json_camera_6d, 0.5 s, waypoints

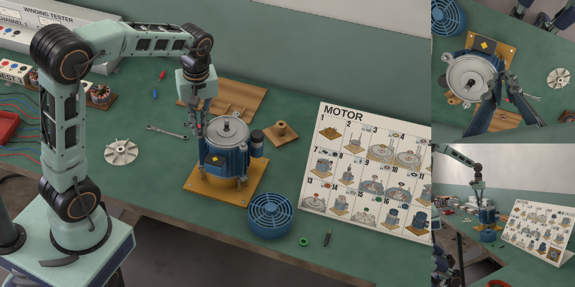R -42 -42 1628, 2 68 73, -98 17 -13, 9. Camera 1358, -2 -69 -73
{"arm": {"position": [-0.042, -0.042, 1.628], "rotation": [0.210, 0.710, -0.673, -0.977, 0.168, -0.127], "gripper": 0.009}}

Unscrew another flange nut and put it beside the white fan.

{"arm": {"position": [-0.042, -0.042, 1.627], "rotation": [0.817, 0.409, -0.406, -0.576, 0.604, -0.550], "gripper": 0.000}}
